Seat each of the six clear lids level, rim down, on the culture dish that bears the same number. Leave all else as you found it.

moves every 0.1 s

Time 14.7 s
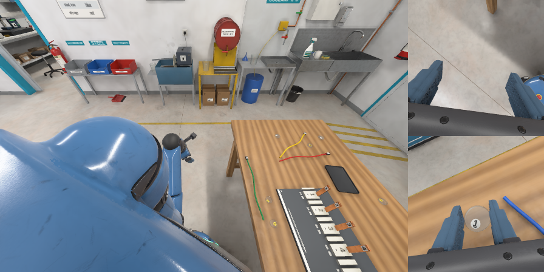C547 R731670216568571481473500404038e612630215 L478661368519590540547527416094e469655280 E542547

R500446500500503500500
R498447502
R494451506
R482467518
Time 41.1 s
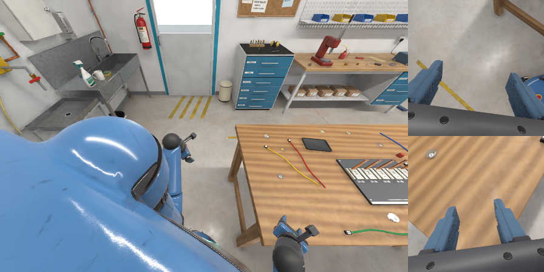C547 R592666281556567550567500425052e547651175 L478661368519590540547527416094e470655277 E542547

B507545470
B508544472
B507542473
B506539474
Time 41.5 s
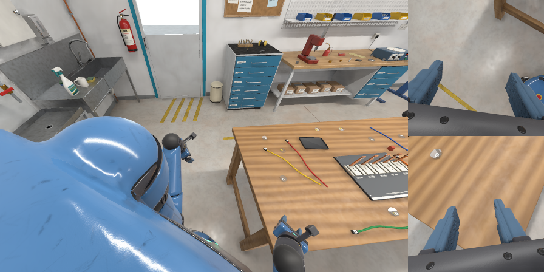C547 R592666281556567550567500425052e546651176 L478661368519590540547527416094e470655278 E542547

B506537476
B506535478
B506532479
B505529481
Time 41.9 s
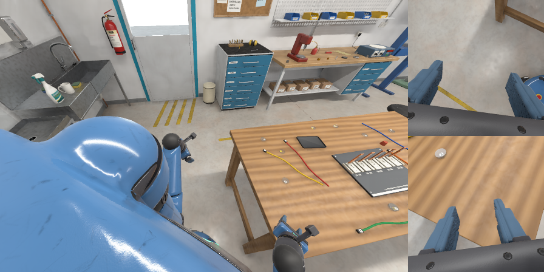C547 R592666281556567550567500425052e544651177 L478661368519590540547527416094e469655280 E542547

B504528482
B504526483
B504523485
B503520487
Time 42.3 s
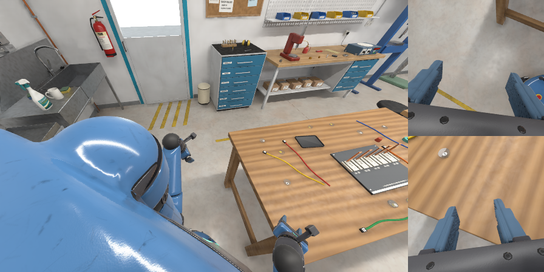C547 R592666281556567550567500425052e545651176 L478661368519590540547527416094e469655279 E542547

B503517489
B502515491
B502512492
B501509494
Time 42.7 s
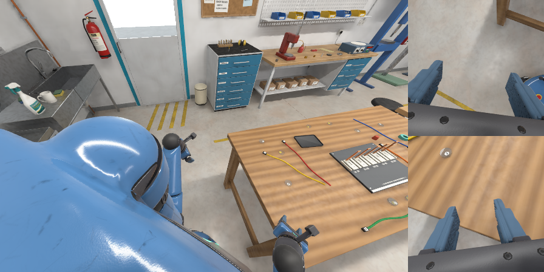C547 R592666281556567550567500425052e545651177 L478661368519590540547527416094e469655279 E542547

B501506496
B501504497
hold
B500502499
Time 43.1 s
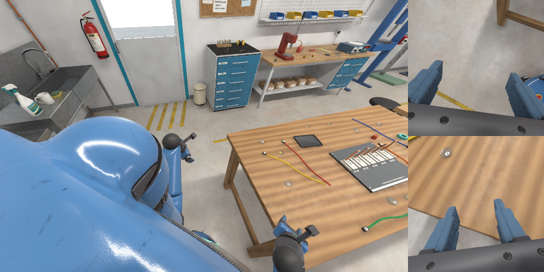C547 R592666281556567550567500425052e544651177 L478661368519590540547527416094e469655280 E542547

B500504498
B501508495
B502511493
B503514492
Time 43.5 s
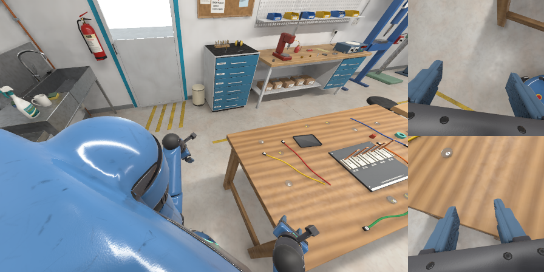C546 R592666281556567550567500425052e545651177 L478660368519590540547527416094e469655280 E542547

B504516490
B505519488
B505522486
B505525485
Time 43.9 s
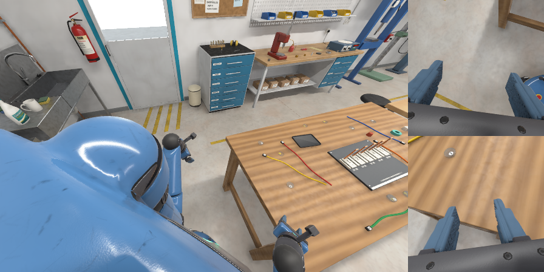C546 R592667281556567550567500425052e543651177 L477660368519590540547527416094e468655280 E542547

B506528483
B507531481
B507533479
B508535478
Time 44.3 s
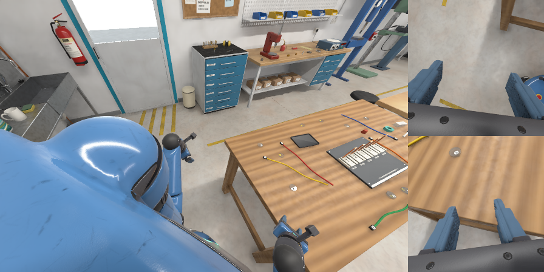C547 R592666281556567550567500425052e546651176 L478661368519590540547527416094e469655278 E542547

B509538477
B509541475
B510543473
B510545472
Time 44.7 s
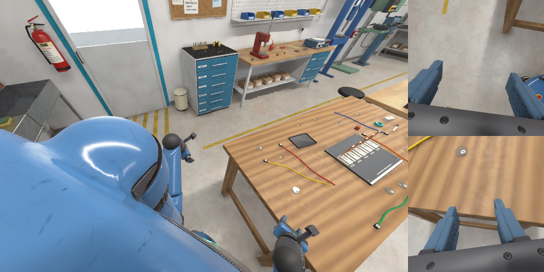C546 R592666281556567550567500425052e544651177 L478660368519590540547527416094e468655280 E542547

B511547471
B511549469
B512552468
B513554467
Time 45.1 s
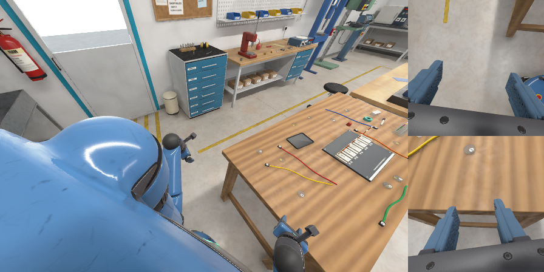C546 R592666281556567550567500425052e546651176 L478660368519590540547527416094e470655278 E542547

B514555465
B513556464
B514559464
B514560463
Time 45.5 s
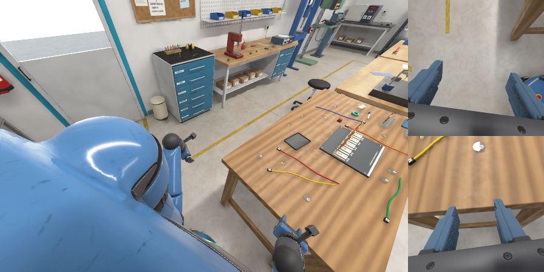C546 R592666281556567550567500425052e547651175 L478660368519590540547527416094e470655277 E542547

B515561462
B515562461
B516564460
B515565460
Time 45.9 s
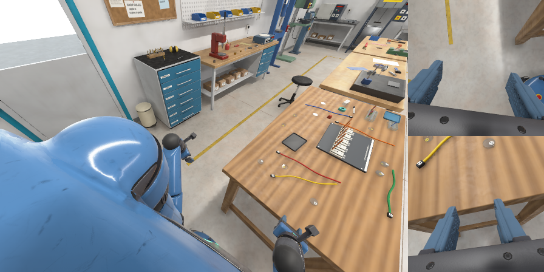C546 R592666281556567550567500425052e544651177 L478660368519590540547527416094e469655280 E542547

B516566459
B516567458
B516567458
B516567458
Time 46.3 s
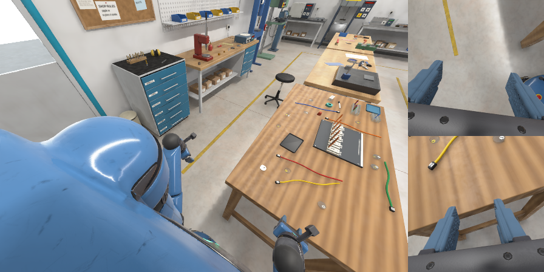C547 R592666281556567550567500425052e547651175 L478660368519590540547527416094e470655276 E542547

B517568458
B517568458
B517568457
B517568457
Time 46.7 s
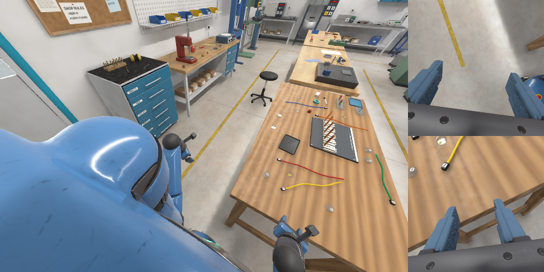C547 R592666281556567550567500425052e547651175 L478660368519590540547527416094e470655276 E542547

B517569457
B516568458
B516568458
B516567458
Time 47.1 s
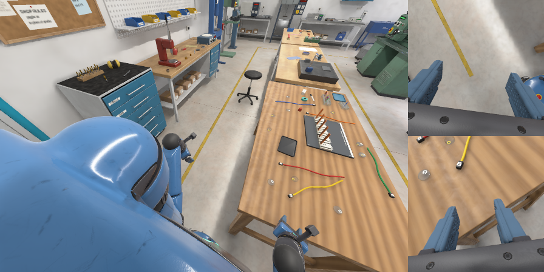C547 R592666281556567550567500425052e547651175 L478660368519590540547527416094e470655276 E542547

B516566458
B516566459
B516565460
B516564460
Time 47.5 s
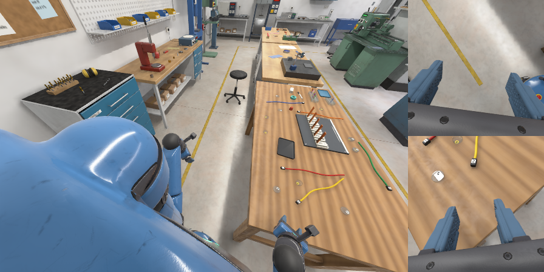C547 R592666281556567550567500425052e547651175 L478661368519590540547527416094e470655277 E542547

B515563461
B515562462
B514560462
B514559463
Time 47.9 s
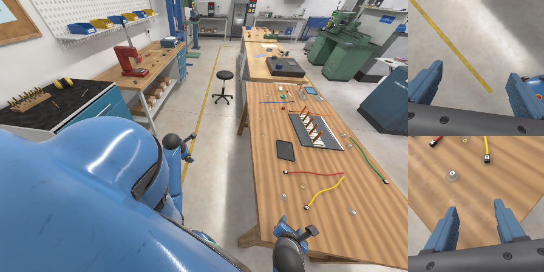C547 R592666281556567550567500425052e547651175 L478661368519590540547527416094e470655277 E542547

B514558464
B513555466
B512554466
B512552468
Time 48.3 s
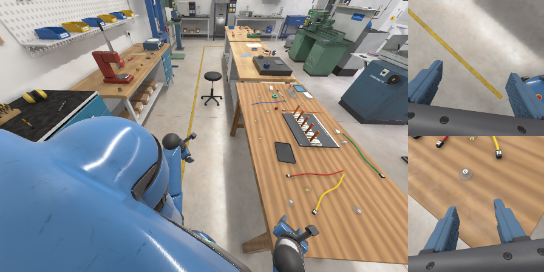C547 R592666281556567550567500425052e547651175 L478661368519590540547527416094e470655277 E542547

B512550469
B511548470
B511546471
B510543473
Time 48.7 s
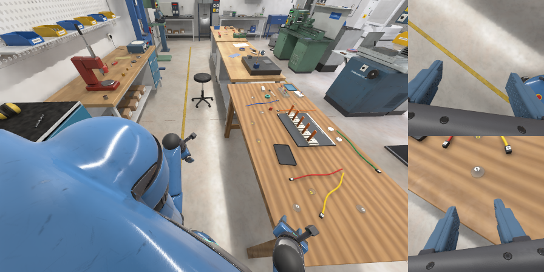C547 R592666281556567550567500425052e546651175 L478661368519590540547527416094e470655277 E542547

B509541475
B509538476
B508536477
B507534479
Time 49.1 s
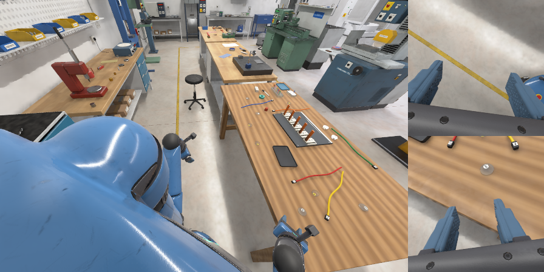C547 R592666281556567550567500425052e546651176 L478661368519590540547527416094e469655278 E542547

B507531481
B507528483
B506526484
B505523486
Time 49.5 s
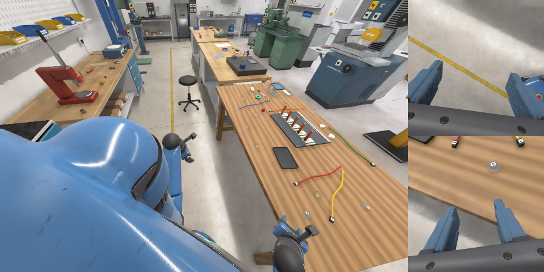C547 R592666281556567550567500425052e545651176 L478661368519590539547527416094e469655278 E542547

B504520488
B503517489
B503514491
B502511493
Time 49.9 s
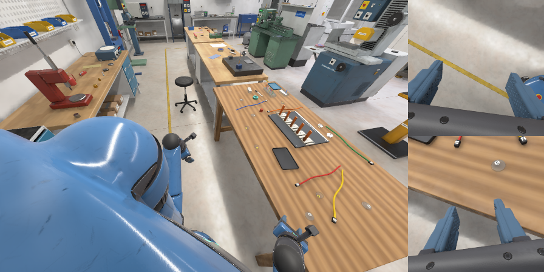C547 R592666281556567550567500425052e545651176 L478661368519590540547527416094e469655279 E542547

B502508495
B501506497
hold
B502502498
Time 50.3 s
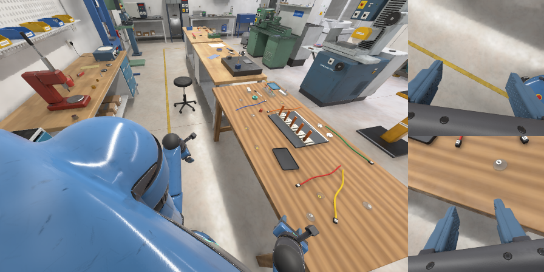C547 R592666281556567550567500425052e544651177 L478661368519590539547527416094e469655280 E542547

B506506495
B510512491
B515516487
B520521484
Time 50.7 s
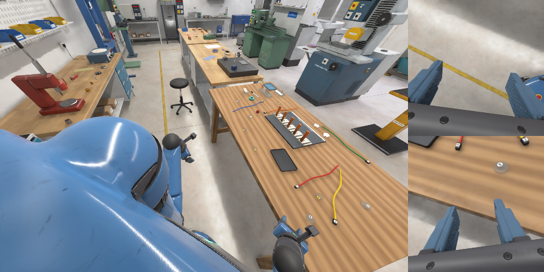C546 R592666281556566550567500425052e544651176 L478660368519590540547527416094e468655279 E542547

B525526481
B529530477
B532533474
B535536471
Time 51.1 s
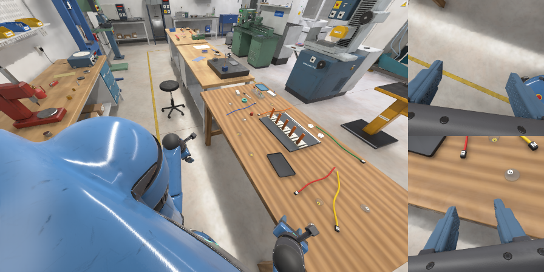C546 R592666281556567550567500425052e545651175 L478660368519590540547527416094e468655277 E542547

B538539469
B540542468
B542543466
B543544465
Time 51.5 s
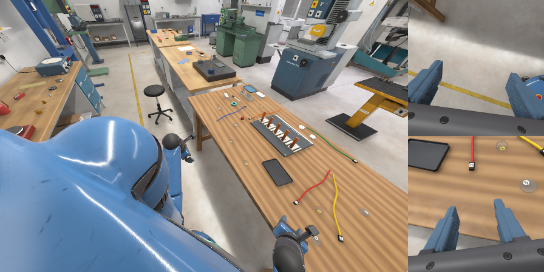C547 R592666281556567550567500425052e545651174 L478661368519590540547527416094e469655276 E542547

B544545465
B544545465
B544545465
B542544465
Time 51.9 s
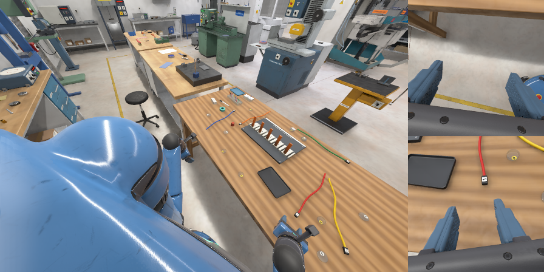C547 R592666281556567550567500425052e544651177 L478660368519590540547527416094e469655280 E542547

B540542467
B539540469
B536537471
B533534473
